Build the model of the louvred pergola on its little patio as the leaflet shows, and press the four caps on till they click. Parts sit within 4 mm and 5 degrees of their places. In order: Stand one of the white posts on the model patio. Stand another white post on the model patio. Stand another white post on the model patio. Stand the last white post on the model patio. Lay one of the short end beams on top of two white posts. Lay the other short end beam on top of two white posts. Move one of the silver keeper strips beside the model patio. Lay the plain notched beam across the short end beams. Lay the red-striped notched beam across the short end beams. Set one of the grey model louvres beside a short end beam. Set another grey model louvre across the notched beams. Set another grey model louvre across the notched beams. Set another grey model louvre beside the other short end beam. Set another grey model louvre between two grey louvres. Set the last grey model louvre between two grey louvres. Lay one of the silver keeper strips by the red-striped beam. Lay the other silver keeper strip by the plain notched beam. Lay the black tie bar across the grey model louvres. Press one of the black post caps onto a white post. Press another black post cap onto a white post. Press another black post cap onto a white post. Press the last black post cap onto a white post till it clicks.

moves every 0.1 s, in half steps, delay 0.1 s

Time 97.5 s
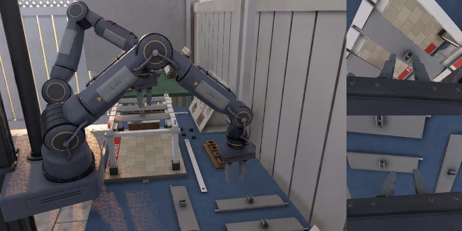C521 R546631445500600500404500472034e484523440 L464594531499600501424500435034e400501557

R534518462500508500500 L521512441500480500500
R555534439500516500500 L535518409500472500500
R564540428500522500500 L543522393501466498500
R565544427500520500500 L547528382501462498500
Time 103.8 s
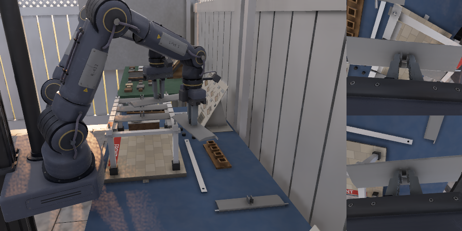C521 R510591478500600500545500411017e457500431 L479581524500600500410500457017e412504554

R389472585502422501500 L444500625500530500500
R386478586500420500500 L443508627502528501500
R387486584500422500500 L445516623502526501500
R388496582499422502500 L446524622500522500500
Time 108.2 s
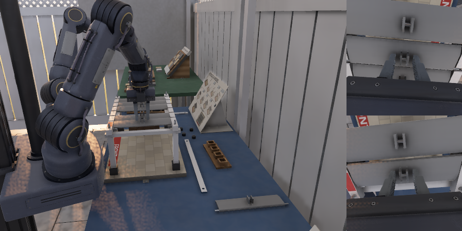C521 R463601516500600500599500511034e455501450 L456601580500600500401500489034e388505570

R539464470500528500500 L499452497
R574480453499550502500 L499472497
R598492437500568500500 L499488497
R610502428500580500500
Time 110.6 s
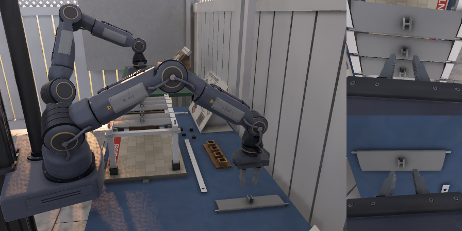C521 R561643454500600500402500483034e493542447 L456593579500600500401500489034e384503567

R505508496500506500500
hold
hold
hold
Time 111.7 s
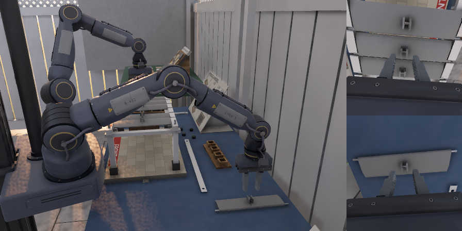C521 R562645453500600500401500488034e495546447 L455593579500600500401500489034e384503567

R497556498498500499500
R497562498
R498548499501500498466
R499526497
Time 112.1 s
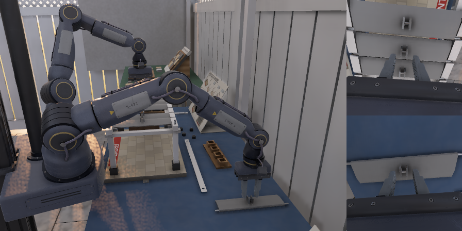C521 R562654453500600499401500488034e497552448 L456594579500600500401500489034e384503567

R498510499
hold
hold
R498498499
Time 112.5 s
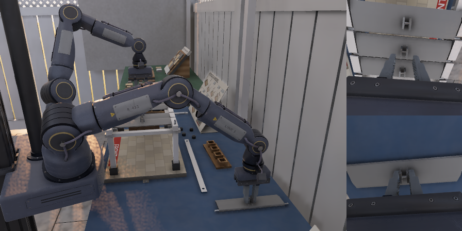C521 R562658453500600500401501488017e497554447 L455593579500600500401500489034e384503567

hold
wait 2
R498476499 L498482499
R498454499 L498466499
R498438499 L497460498
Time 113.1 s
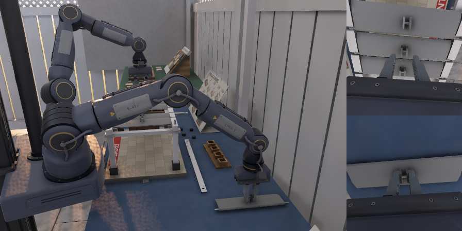C521 R562655453501600500401501488017e497553447 L456591579500600500401500489034e384503567

R497442498 L497466498
R495464497499492502500 L498480499
R495486497499482502500
R497496498500470500500
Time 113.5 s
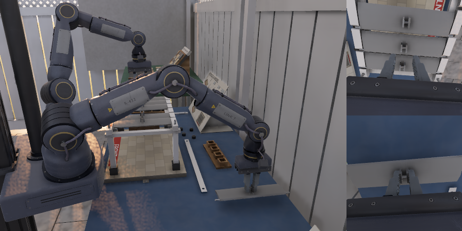C521 R561646453500600500401500484017e495546447 L455586579500600500401500489034e382501565

R498492499501460498500
R500488500500444500500
R500488500500432500500
R500490500500426500500
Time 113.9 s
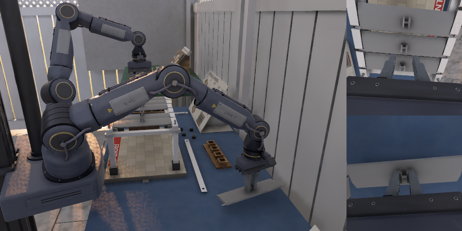C521 R562645453500600500412500452017e495545445 L455586579500600500401500489034e382501565

R500492500500428500500
R499494502500432500500
R500494500500438500500
R498496499500450500500
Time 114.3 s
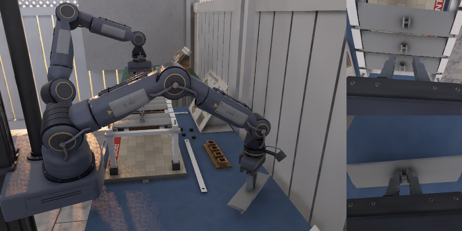C521 R562644453500600500446500416017e495544442 L455586579500600500401500489034e382501565

R498496499500464500500
R497496501500482500500
hold
R498498499501500498500
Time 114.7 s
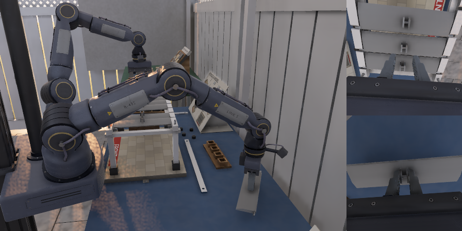C521 R562643453500600500465500406017e496544440 L455586579500600500401500489034e382501565

hold
hold
R498498499500500500500
B500506500
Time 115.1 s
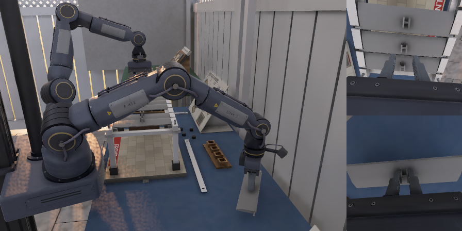C521 R562643453501600500465501406017e495544440 L455586579500600500401500489034e382501565

B500517500
R496496502 B500529500
B500540500
B500550500
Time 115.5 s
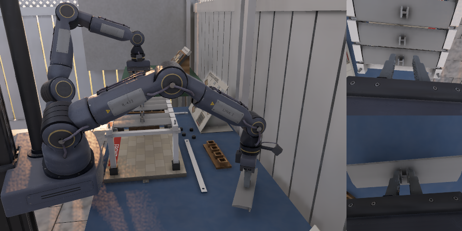C521 R559643460500600501465501406017e493544446 L452586586500600500401500489034e380501571

B500558500
B500564500
B501568501
B501569501
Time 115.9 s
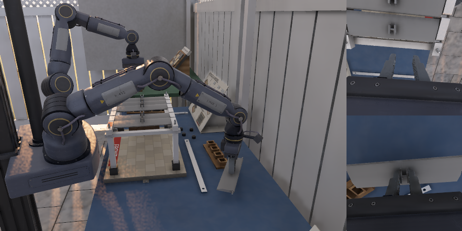C521 R549643482500600500465500406017e484544467 L443586609500600500401500489034e371501592

B500569500
B500565500
B500559500
B500552501
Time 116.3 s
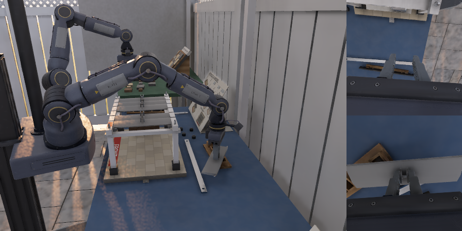C521 R538643508501600500465500406017e473544492 L431586635500600499401500489034e360501617

B500543500
B501532500
B501520500
hold
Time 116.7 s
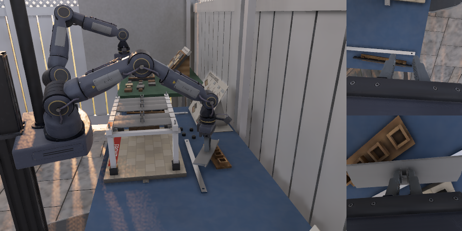C521 R532643524501600500465500406017e466544510 L425586650500600499401500489034e352501634

hold
hold
hold
hold
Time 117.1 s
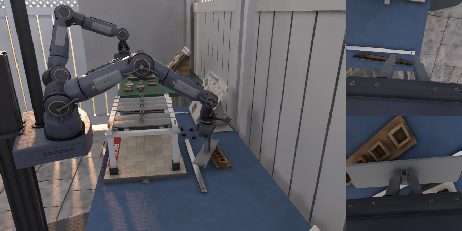C521 R532643524500600500465501406017e465544511 L425586650500600500401500489034e352501636

hold
hold
R498492499500498500500 L500502500500498500500
R492468502500488500500 L512522512500482500500
